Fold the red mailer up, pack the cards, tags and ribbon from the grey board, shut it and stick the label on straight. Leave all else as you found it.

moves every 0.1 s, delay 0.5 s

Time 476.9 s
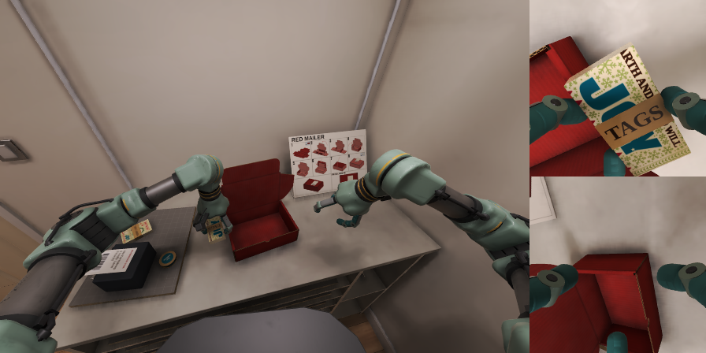C538 R551603342479589541458530414069t500458646i536521647m463521647e622577291 L463626344499600499407499462055t500544647i525481645m474482645e403581304

hold
hold
hold
hold
L500512499
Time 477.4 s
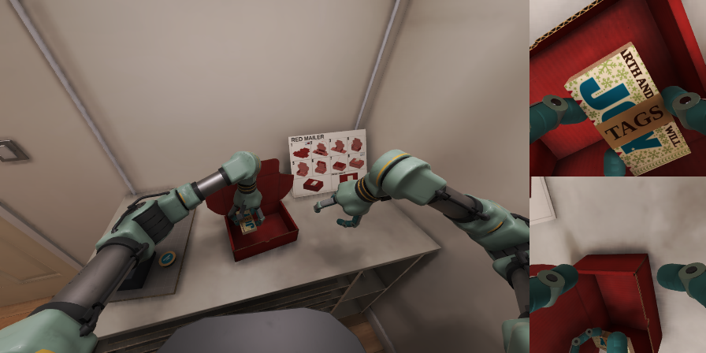C538 R550603342479589541458530414069t500458646i536521647m463521647e622577291 L486631355500600499406499465056t500544647i526482645m474482645e431585313

L500526498
L499537498
L499538498i496512497m502509498
L498538498
L499536498
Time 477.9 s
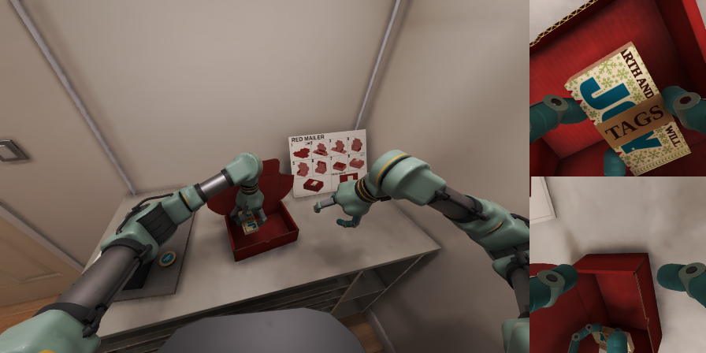C538 R550603342479589541458530414069t500458646i536521647m463521647e622577291 L487632355500600500406500465056t500545647i526482645m474482645e432585313

L499529498
L499520498
L499510499
hold
L499500499i497511498m501509499
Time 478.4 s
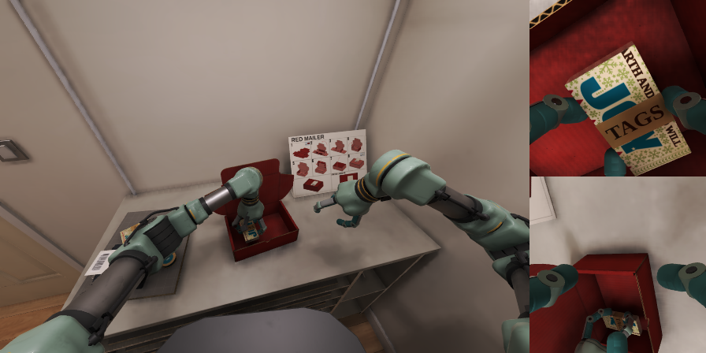C538 R550603342479589541458530414069t500458646i536521647m463521647e622577291 L487646355500600500406500465056t500545647i526482645m474482645e434594309

hold
hold
Lt500492499i498505499m501504499
L500498499t500501500i500500499m501500500
L500497499t500502500i501499500m499499500
